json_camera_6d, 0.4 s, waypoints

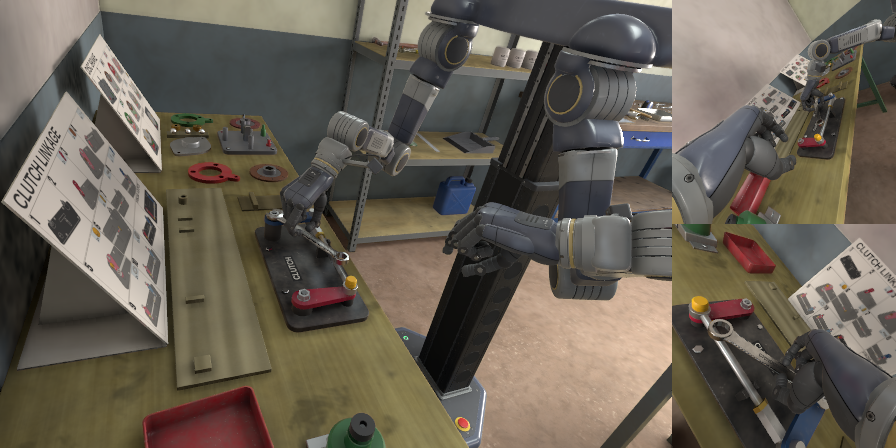R -72 22 856, -17 88 44, -64 24 -73, 6, tips 18 31 107, 19 60 108, 6 45 63, -10 43 56, -22 41 51. L 179 49 592, -51 56 65, 65 75 -13, 13, tips 15 -27 124, 16 -66 125, 6 -43 74, -10 -40 66, -21 -39 60. Base. Camera 527, 15 -85 -51
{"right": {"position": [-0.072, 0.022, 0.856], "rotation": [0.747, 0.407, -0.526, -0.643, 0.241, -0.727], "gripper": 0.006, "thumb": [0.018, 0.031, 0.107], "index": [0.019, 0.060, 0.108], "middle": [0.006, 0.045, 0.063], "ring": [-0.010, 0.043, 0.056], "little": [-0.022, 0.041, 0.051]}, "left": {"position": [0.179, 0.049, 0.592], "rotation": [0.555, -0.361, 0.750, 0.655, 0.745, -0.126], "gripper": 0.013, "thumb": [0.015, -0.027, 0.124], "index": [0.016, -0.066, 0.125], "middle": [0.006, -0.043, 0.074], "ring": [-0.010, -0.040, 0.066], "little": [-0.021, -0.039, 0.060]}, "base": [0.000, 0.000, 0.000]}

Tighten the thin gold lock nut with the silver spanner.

{"right": {"position": [-0.079, 0.025, 0.849], "rotation": [0.674, 0.438, -0.595, -0.718, 0.196, -0.668], "gripper": 0.000, "thumb": [0.018, 0.036, 0.105], "index": [0.020, 0.053, 0.104], "middle": [0.007, 0.044, 0.063], "ring": [-0.011, 0.042, 0.056], "little": [-0.022, 0.041, 0.051]}, "left": {"position": [0.179, 0.049, 0.592], "rotation": [0.555, -0.361, 0.750, 0.655, 0.745, -0.125], "gripper": 0.013, "thumb": [0.015, -0.027, 0.124], "index": [0.015, -0.067, 0.125], "middle": [0.006, -0.044, 0.074], "ring": [-0.010, -0.040, 0.065], "little": [-0.021, -0.039, 0.059]}, "base": [0.000, 0.000, 0.000]}
